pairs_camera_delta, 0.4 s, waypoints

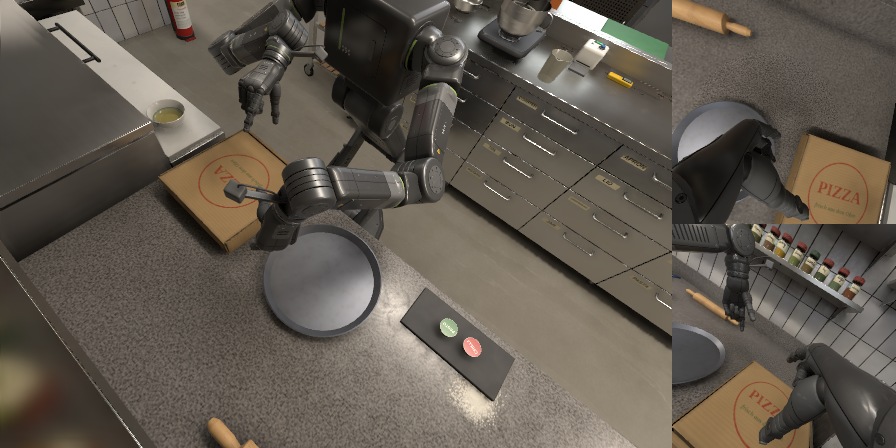R -179 -242 761, -19 83 52, -41 41 -81, 71, tips 15 -12 123, 15 105 123, 6 43 74, -10 41 66, -22 39 60. L -163 -8 651, -48 -28 83, 16 -96 -23, 72, tips 15 12 123, 15 -106 124, 6 -44 74, -10 -41 66, -21 -39 60. Base. Camera 765, 12 -51 -85

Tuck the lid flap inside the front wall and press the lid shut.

done
